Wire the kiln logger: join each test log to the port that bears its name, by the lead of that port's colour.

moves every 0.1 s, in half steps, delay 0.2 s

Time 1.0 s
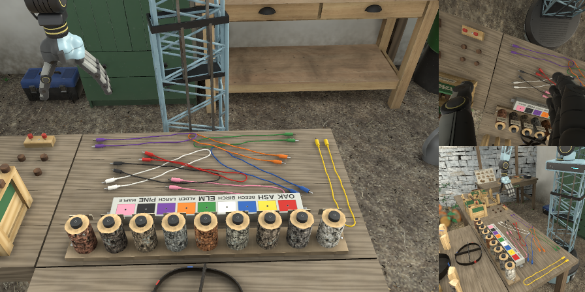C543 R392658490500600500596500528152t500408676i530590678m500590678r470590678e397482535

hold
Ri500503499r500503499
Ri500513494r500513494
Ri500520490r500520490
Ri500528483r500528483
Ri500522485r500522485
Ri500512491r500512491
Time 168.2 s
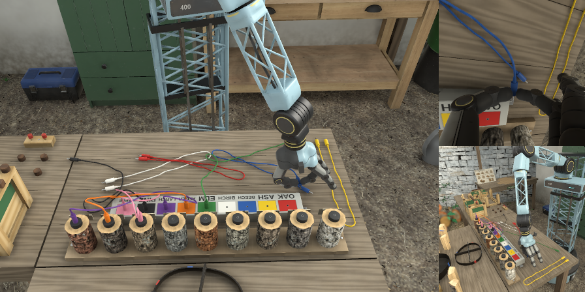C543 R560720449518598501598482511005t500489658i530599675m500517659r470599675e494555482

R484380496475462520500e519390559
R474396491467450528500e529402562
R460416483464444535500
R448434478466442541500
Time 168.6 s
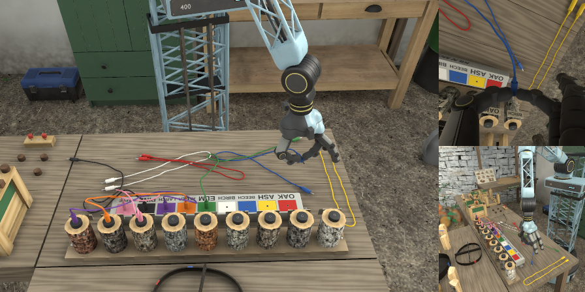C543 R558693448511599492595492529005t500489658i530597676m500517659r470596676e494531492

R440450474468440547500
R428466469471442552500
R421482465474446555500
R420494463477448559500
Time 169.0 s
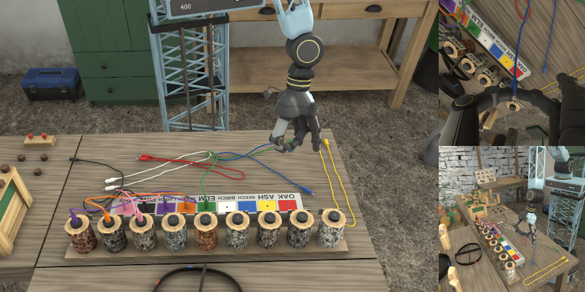C543 R545677442490593465567532567005t500489658i530597676m500517659r470596676e506515507

R420504463479450562500
R418510463482452566500
R419512465487456568500
R421512465490460572500
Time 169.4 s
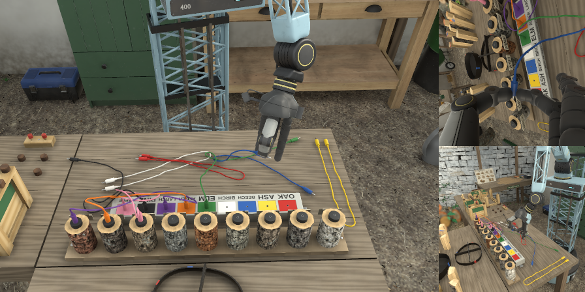C543 R529676435473580446525560576005t500489658i530597676m500517659r470596676e520515512

R418512463490464574500
R418514463493470575500
R418514463496474578500
R419514463496478580500t500520485m500468478r500499500
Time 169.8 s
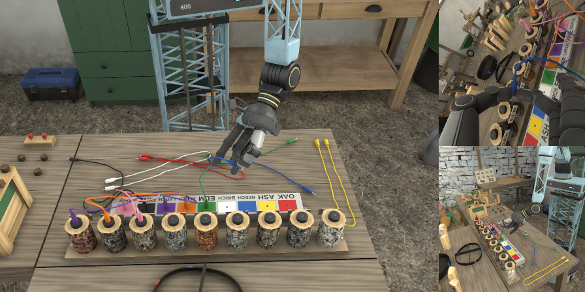C543 R509678426455554428463562569005t500489658i530597676m500517659r470596676e532527508

R420516463498484578500e550620473
R417520459501490575500e517620460
R407524454501494568500e502624456
R404532451500498556500
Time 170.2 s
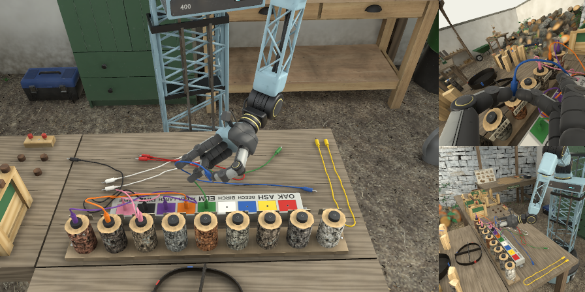C543 R492680418444524420426530561005t500489658i530597676m500517660r470595676e544549504

R414544448500500537500
R430548452499500519500
R454542465
R478530481501500502500
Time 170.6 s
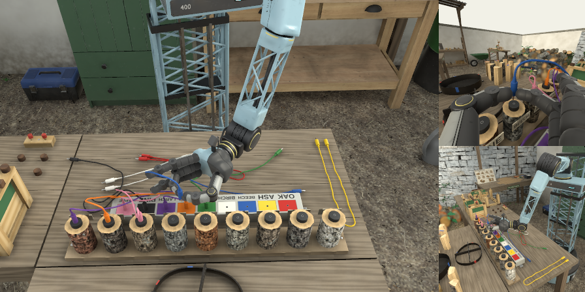C543 R473687407440505420420502560005t500489658i530597676m500517660r470595676e542573495

R496516493
hold
R498502501
hold
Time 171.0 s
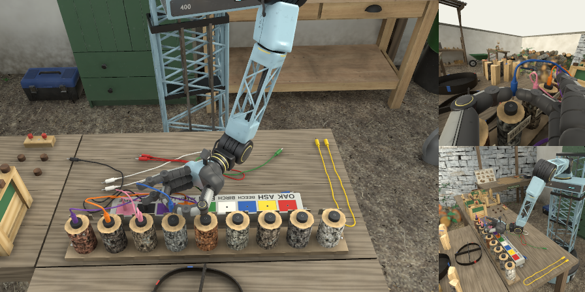C543 R469692403440503420420500560005t500489658i530597676m500517660r470595676e538582491

hold
hold
R500504500
R502508499
R504510499
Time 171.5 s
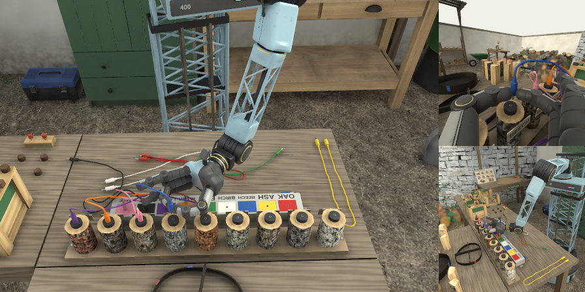C543 R469692403440504420420500560005t500489658i530597676m500517660r470595676e538582491

R504510499
R504510499
R501510498
R499510496
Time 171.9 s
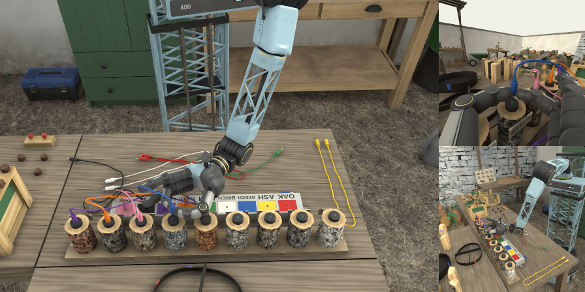C543 R470695403440504420420500560005t500489658i530597676m500517660r470595676e538584491

R496510495
R498510499
R501510502
R503510503
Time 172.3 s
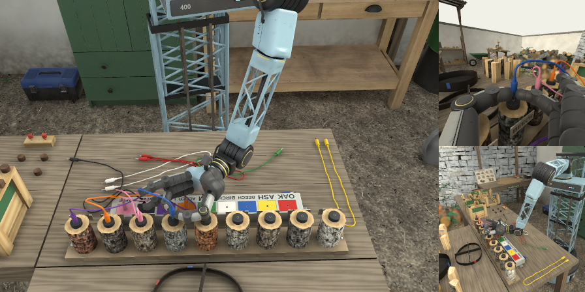C543 R469697402440504420420500560005t500489658i530597676m500517660r470595676e538586490

R503510503
R503512503
R503512503
R500500500500500500500
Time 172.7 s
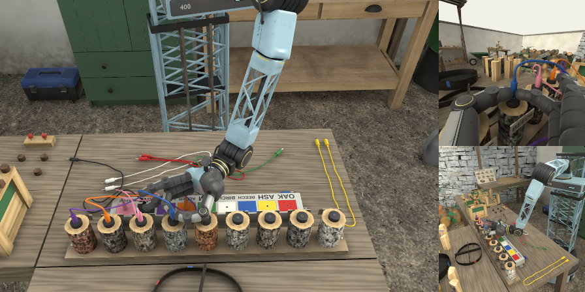C543 R469698402441505420420500559005t500489658i530597676m500517660r470595676e537587490

R502498501498500501500
hold
hold
hold
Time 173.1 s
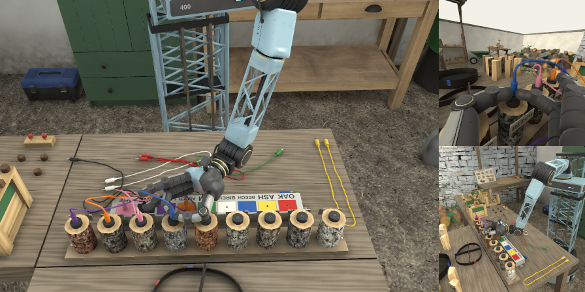C543 R470698402441505419419499559005t500489658i530597676m500517660r470595676e537586490

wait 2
R503500503
R503498503500500500500
Rt500514489i500507496m500475484r500508496
Rt500501496i500519488m500489494r500519489
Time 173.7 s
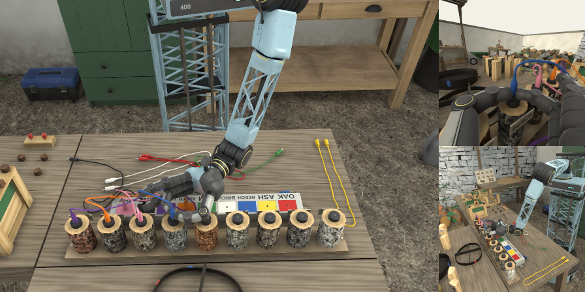C543 R470697402441505419419499559005t500489658i530597676m500517660r470595676e537586490

Rt500491500i500520488m500500499r500522486
Rt500490500i500517488m500502500r500521486
Rt500490500i500516486r500518486
Rt500495500i500509492m500503501r500515487
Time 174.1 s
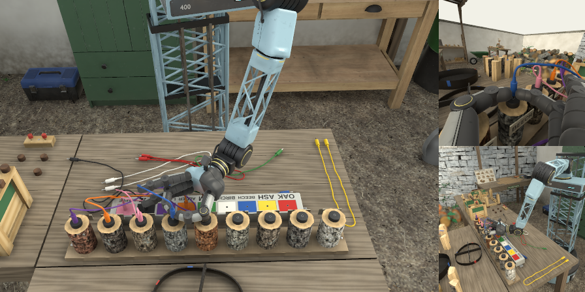C543 R470697402441505419419499559006t500487657i530612667m500516660r470609668e537586490

Rt500499500i500505496m500501500r500511490
Rr500507493
R498496501
R498490501r500501499
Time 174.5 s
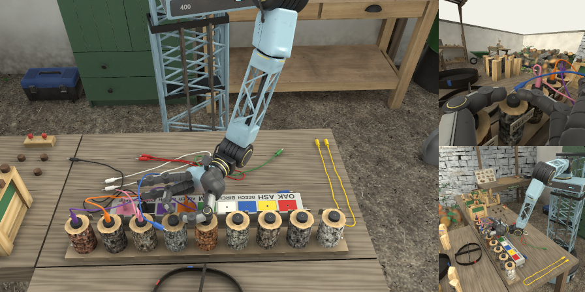C543 R470697402441505419419499559017t500479658i530626656m500519660r470628653e538586491

R498488501r500498502
R499488498r500496504
R499488498501500498500r500495505
R498486499505500496500r500495504
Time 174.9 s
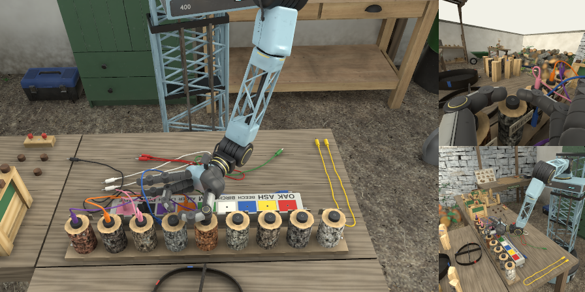C543 R470696403441505419419499559016t500479658i530625657m500519660r470631651e538584491

R493486498507500494500r500497503
R493488498507500494500
R495490497505500496500t500503500m500497500
R495492497t500505500m500495500r500499501
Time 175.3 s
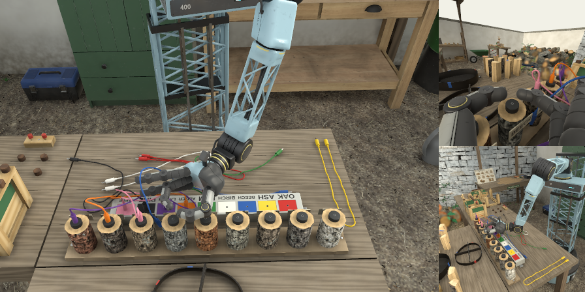C543 R469693402441509420419500559016t500479658i530625657m500519660r470625656e536579490

hold
Rt500504500m500495500
Rt500504500m500495500
Rm500495500
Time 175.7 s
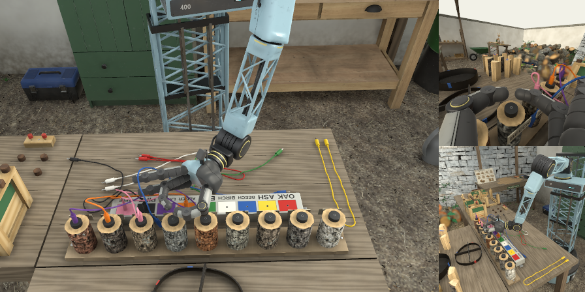C543 R468692401441512420419500559010t500482658i530625657m500516660r470625656e535576490

R500502500t500504500m500495500
R500506500t500504500m500495500
R498510501t500504500m500495500
R498512501t500505500m500495500
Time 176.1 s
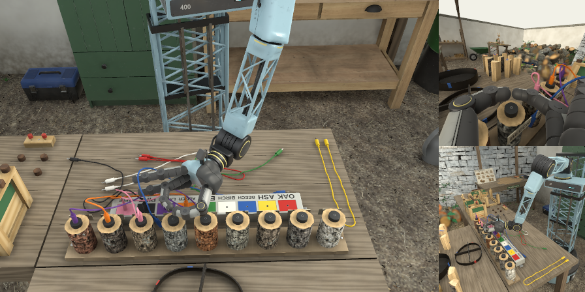C543 R468692401441512420419500559000t500486658i530625657m500509660r470625657e535576490

R500512500t500505499m500495499
R500512500t500506499
R500512500t500506498
R500510500t500506495i500498501m500489493r500497502
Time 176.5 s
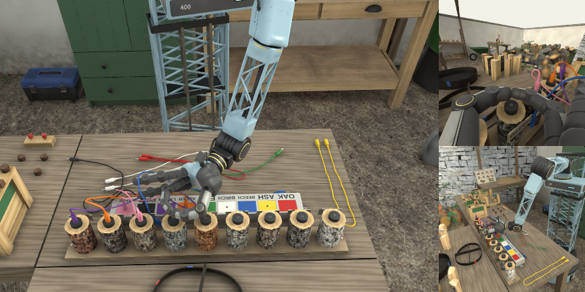C543 R468694401441512420419500559000t500489660i530625657m500508662r470625657e535578490

R500510500t500513490i500495504m500478484r500493506
R500512500t500519484i500493506m500468474r500493506
R498512501t500521484i500492506m500466472r500492506
R498512501i500492506m500467473r500492506
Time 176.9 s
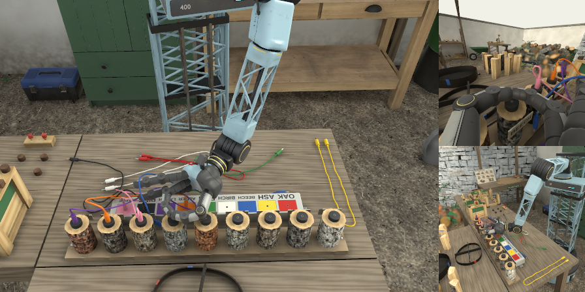C543 R468697401441512420419500559000t500490659i530622659m500508661r470622659e535580489

R500512500i500492506r500492506
R501512502i500492505r500492505
R501514502i500492505r500492505
R501516502i500492505r500492505
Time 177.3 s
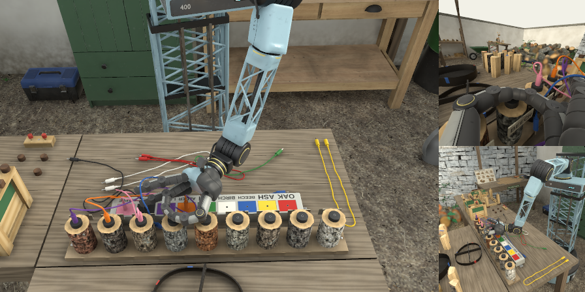C543 R468699401441512420419500559000t500491658i530613666m500507661r470612667e534583489

Ri500492505r500492505
R500512500i500492505r500493504
Ri500493503
R501510502498500501500
